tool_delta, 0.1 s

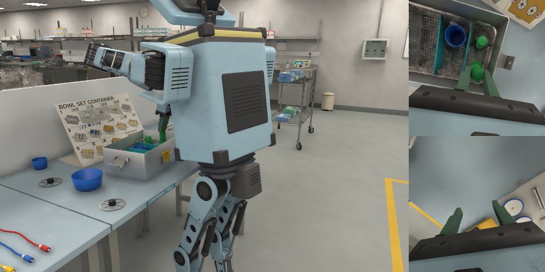R -116 358 1626, -1 100 0, -61 0 80, 69. L -189 358 1333, -24 97 9, 36 0 93, 27. Base. Camera 510, 0 28 96, 100 -1 0

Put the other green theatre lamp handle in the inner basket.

R500500500 L494500522500500500473 B500500500
